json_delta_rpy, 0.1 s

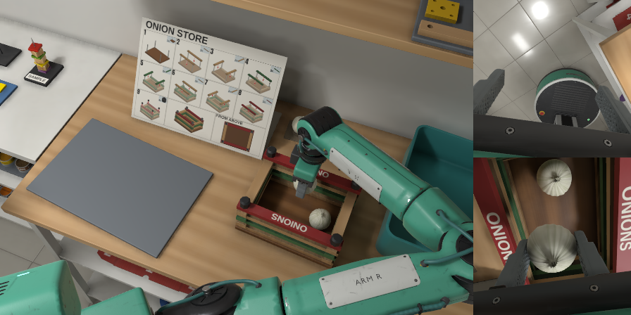R 341 -583 147, 0 0 -100, -66 75 0, 53. L 645 251 212, 0 0 -100, 0 -100 0, 110. Base. Camera -114 -180 1060, 52 -25 -81, -40 -91 2

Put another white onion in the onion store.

{"right": {"position": {"x": -1.5, "y": 1.7, "z": -6.1}, "grip": 0.46}}
